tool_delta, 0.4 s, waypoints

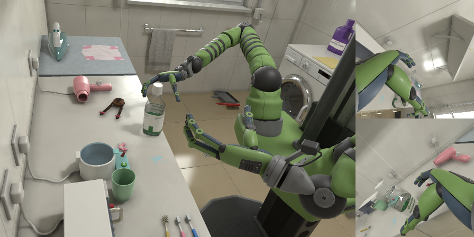R 21 578 992, -11 38 -92, -99 0 12, 118, tips 15 -28 141, 23 110 144, 6 110 144. L 144 329 514, -30 -15 94, 94 -18 28, 118, tips 15 27 141, 23 -110 144, 6 -110 144. Camera 704, 8 56 82, 99 -15 0

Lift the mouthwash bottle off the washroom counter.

R488501588499500500500i500500500 L500500500500500500500
